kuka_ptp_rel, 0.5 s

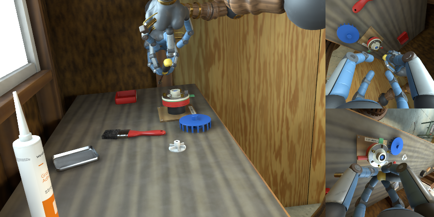R joints 73 62 -84 93 92 -85 -30, 653 -372 1116, 2 53 -85, 67 62 41, 23, tips 0 -19 174, 24 -4 177, -3 23 176, -18 -1 174. L joints 20 66 -72 93 84 -75 -120, 664 -179 1245, -7 -60 -80, 99 -11 -1, 56, tips 0 38 179, 38 0 179, 0 -38 179, -38 0 179. Torso joints 563. Base. Camera 863 868 1383, -14 -94 -32, -98 18 -9

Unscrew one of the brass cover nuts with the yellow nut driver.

R: PTP_REL {A1 3.07, A2 -3.34, A3 3.91, A4 -9.92, A5 8.51, A6 -1.62, A7 -6.25}
R: GRIP(8.2)
R: SET_index({index_x 0.0, index_y 1.0, index_z 0.0})
L: PTP_REL {A1 -12.03, A2 -0.09, A3 2.04, A4 -10.35, A5 -1.01, A6 7.30, A7 -0.62}
L: GRIP(56.1)
